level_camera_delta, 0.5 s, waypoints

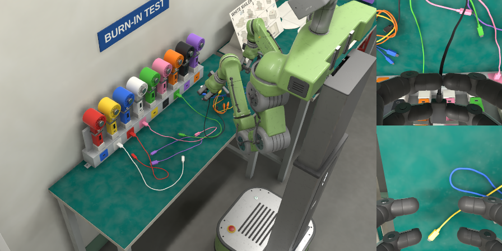R 352 1421 1738, 0 100 0, -62 0 -79, 37, tips 18 -27 130, 18 26 130, -18 26 130, -18 -27 130. L 119 1311 1420, -31 90 30, -69 0 -73, 0, tips 18 11 127, 18 -5 126, -18 -14 129, -18 14 130. Base. Camera 1531, 2 73 68, 100 -3 0

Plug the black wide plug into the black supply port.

R500500500500500500501t500500500i500500500m500500500r500500500 L418655549487489485500t500500500i500500500m500509496r500490495 B500500500
